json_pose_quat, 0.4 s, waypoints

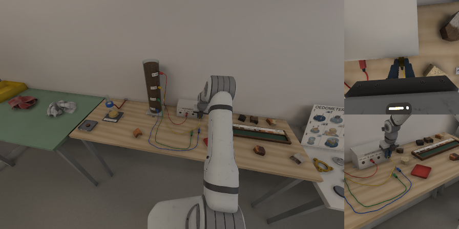R 722 -171 53, 26 -8 -96, -32 -95 0, 14. Camera 4 140 755, 73 -10 -67, -13 -99 0
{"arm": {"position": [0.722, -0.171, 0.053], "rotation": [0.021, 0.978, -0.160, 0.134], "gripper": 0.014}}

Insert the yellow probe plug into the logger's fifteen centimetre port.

{"arm": {"position": [0.733, -0.175, 0.053], "rotation": [0.023, 0.976, -0.160, 0.146], "gripper": 0.000}}
